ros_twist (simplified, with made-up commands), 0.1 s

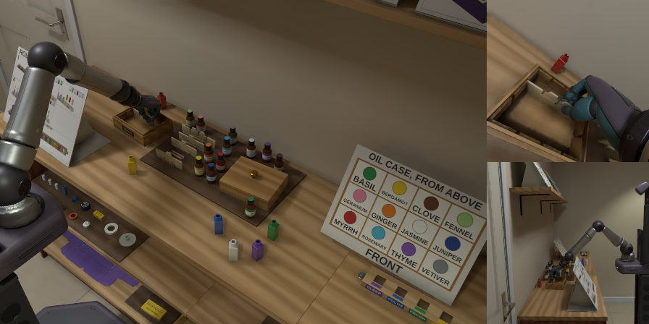R 698 143 46, 6 1 -100, 100 -7 6, 0, tips 15 40 125, 24 54 126, 6 54 125, -10 43 56, -22 42 51. Base. Camera -330 -1042 1207, 60 43 -67, 59 -80 2

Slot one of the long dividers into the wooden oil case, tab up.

twist: {linear: {x: 0.001, y: 0.001, z: 0.009}, angular: {x: 0.00, y: 0.00, z: 0.00}}
gripper: {position: 0.000}
thumb: {thumb_x: -0.001, thumb_y: -0.041, thumb_z: 0.010}
index: {index_x: 0.000, index_y: 0.030, index_z: 0.010}
middle: {middle_x: 0.001, middle_y: 0.021, middle_z: 0.010}
ring: {ring_x: 0.000, ring_y: 0.000, ring_z: 0.000}
little: {little_x: 0.000, little_y: 0.000, little_z: 0.000}
cmd_vel: {linear: {x: 0.000, y: 0.000}, angular: {z: 0.00}}
